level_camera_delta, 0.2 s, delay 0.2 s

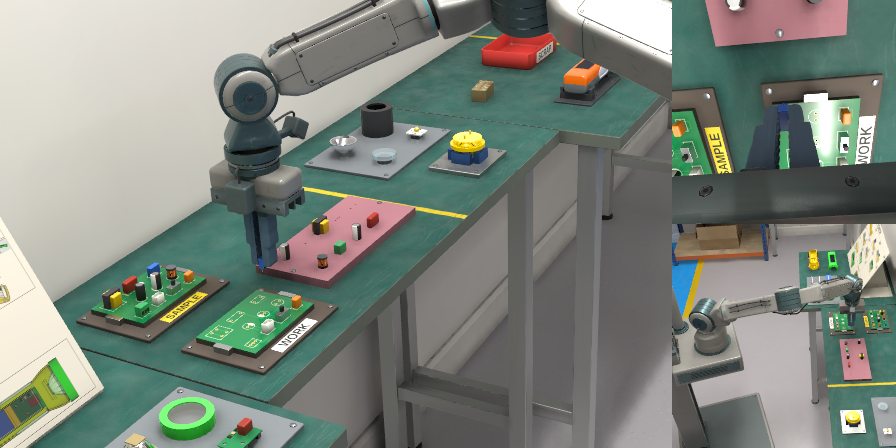R -137 635 1277, 0 100 1, 86 1 -51, 7. Camera 700, -3 42 91, 100 7 0

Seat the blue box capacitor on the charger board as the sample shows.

R489518475499500501493
